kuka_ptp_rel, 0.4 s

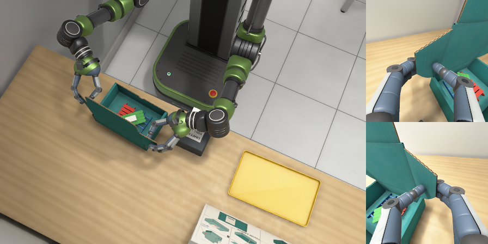R joints 14 11 102 70 -85 40, 678 -191 145, 87 33 -37, 35 -94 0, 5, tips 0 -12 142, 12 5 145, -12 14 145. L joints 5 20 90 72 -88 36, 712 91 147, 77 -52 -37, -56 -83 0, 18, tips 0 20 145, 12 -10 147, -12 -20 147. Torso joints 588. Base. Camera 1026 327 1489, -30 -12 -95, -43 90 2

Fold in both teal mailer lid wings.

R: PTP_REL {A1 -11.37, A2 -9.08, A3 9.90, A4 -18.58, A5 24.26, A6 15.43}
R: GRIP(0.0)
R: SET_thumb({thumb_x 0.0, thumb_y 2.3, thumb_z -0.8})
R: SET_index({index_x 0.0, index_y -5.5, index_z -3.3})
R: SET_middle({middle_x 0.0, middle_y -3.4, middle_z -1.6})
L: PTP_REL {A1 -8.99, A2 -10.38, A3 12.99, A4 -14.65, A5 22.83, A6 14.01}
L: GRIP(0.5)
L: SET_thumb({thumb_x 0.0, thumb_y -22.7, thumb_z -10.7})
L: SET_index({index_x 0.0, index_y 18.7, index_z -9.6})
L: SET_middle({middle_x 0.0, middle_y 18.7, middle_z -7.8})
